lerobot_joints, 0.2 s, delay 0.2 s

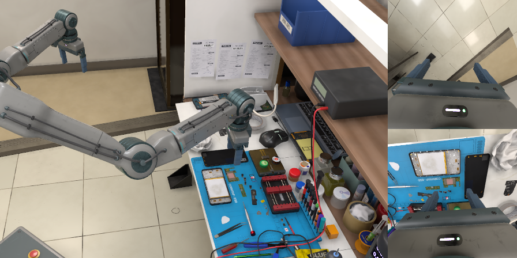R joints 39 34 55 26 -98 25, 639 -600 101, 0 0 -100, 70 72 0, 70. L joints 43 0 59 0 -102 0, 725 239 90, 0 0 -100, 0 100 0, 110. Torso joints 789. Camera -264 -1018 1040, 64 41 -65, 56 -83 3
{"right_j1.pos": 39.1, "right_j2.pos": 34.4, "right_j3.pos": 54.8, "right_j4.pos": 26.3, "right_j5.pos": -98.1, "right_j6.pos": 24.9, "right_grip.pos": 64, "left_j1.pos": 43.2, "left_j2.pos": 0.0, "left_j3.pos": 59.4, "left_j4.pos": -0.1, "left_j5.pos": -102.4, "left_j6.pos": 0.0, "left_grip.pos": 100, "t1.pos": 789.1}

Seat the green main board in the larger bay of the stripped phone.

{"right_j1.pos": 38.9, "right_j2.pos": 34.5, "right_j3.pos": 55.1, "right_j4.pos": 26.4, "right_j5.pos": -98.1, "right_j6.pos": 25.0, "right_grip.pos": 64, "left_j1.pos": 43.2, "left_j2.pos": 0.0, "left_j3.pos": 59.4, "left_j4.pos": -0.1, "left_j5.pos": -102.5, "left_j6.pos": 0.0, "left_grip.pos": 100, "t1.pos": 746.9}
